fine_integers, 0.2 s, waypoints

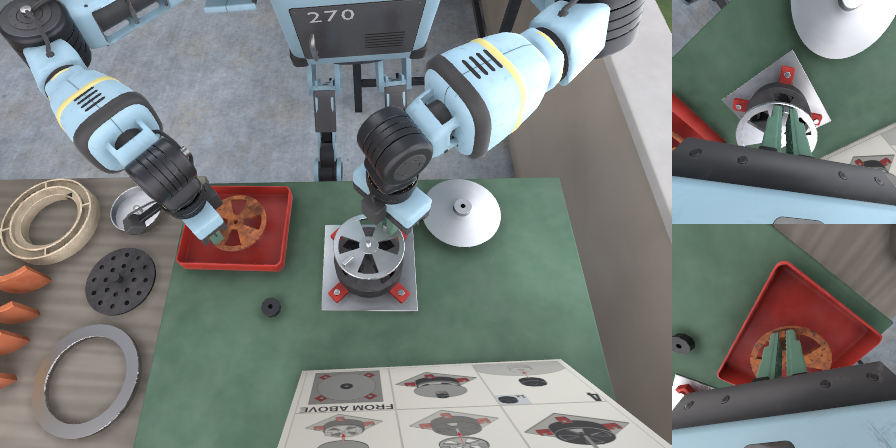R 525 -282 905, 0 0 -100, -73 -68 0, 8. L 547 36 961, 0 0 -100, 75 67 0, 8. Base. Camera 850 -5 1569, -45 -7 -89, 1 100 -8
52465,-28231,90537,28778,-12593,-46,758,54694,3551,96145,-12825,-28630,-14,759,0,0,0

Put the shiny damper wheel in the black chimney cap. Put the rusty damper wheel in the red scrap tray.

52479,-28233,88505,28796,-12597,-107,0,54655,3503,94029,-12852,-28668,29,0,-1,-1,0
